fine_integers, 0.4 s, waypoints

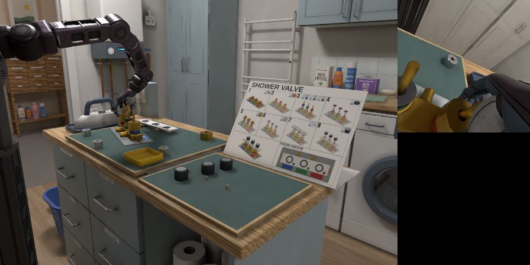R 320 -468 90, -1 0 -100, 10 100 0, 46, tips 11 10 104, 20 68 105, 5 68 105, -8 36 47, -18 35 42. Base. Camera -1058 -428 372, 93 -26 -27, -27 -96 0
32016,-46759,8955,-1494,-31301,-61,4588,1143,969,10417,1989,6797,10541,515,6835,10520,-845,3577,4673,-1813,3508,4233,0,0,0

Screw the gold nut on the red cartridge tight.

32058,-46531,9041,-14827,-27690,-28,3098,1339,2367,10317,1901,6361,10511,501,6354,10434,-855,3596,4646,-1780,3508,4232,-7,-8,1
